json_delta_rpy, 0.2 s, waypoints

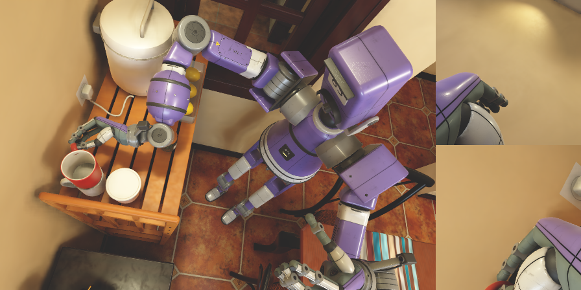R 621 -338 160, 100 2 -6, 0 -98 -19, 5, tips 15 34 124, 22 52 124, 4 57 124, -12 52 121. L 402 145 442, 15 -98 11, -88 -18 -43, 96, tips 15 12 123, 21 -106 124, 4 -106 125, -13 -107 122. Camera 609 24 870, -39 -20 -90, -78 59 21

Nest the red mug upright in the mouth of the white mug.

{"right": {"position": {"x": 0.1, "y": 0.1, "z": -4.6}, "rotation": {"roll": 0.5, "pitch": 0.0, "yaw": -0.1}, "grip": 0.00, "thumb": {"thumb_x": 6.8, "thumb_y": 20.5, "thumb_z": -7.8}, "index": {"index_x": -1.1, "index_y": -8.8, "index_z": -3.9}, "middle": {"middle_x": 0.3, "middle_y": -6.7, "middle_z": -3.2}, "ring": {"ring_x": 0.5, "ring_y": -3.8, "ring_z": -1.4}}, "left": {"position": {"x": -0.3, "y": 0.1, "z": 0.0}}}
